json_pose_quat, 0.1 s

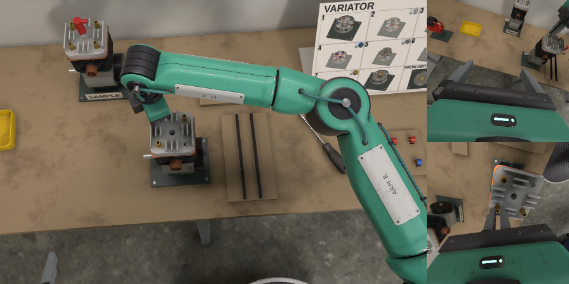R 720 -21 249, 0 0 -100, -99 16 0, 10. L 546 352 363, 72 -29 -64, -38 -93 -1, 110. Base. Camera 305 87 1113, 31 -20 -93, -55 -83 -1
{"right": {"position": [0.720, -0.021, 0.249], "rotation": [0.001, -0.650, 0.760, 0.002], "gripper": 0.010}, "left": {"position": [0.546, 0.352, 0.363], "rotation": [0.079, 0.887, -0.175, 0.420], "gripper": 0.110}, "base": [0.000, 0.000, 0.000]}

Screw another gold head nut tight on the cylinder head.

{"right": {"position": [0.720, -0.022, 0.250], "rotation": [0.000, -0.660, 0.751, 0.002], "gripper": 0.025}}
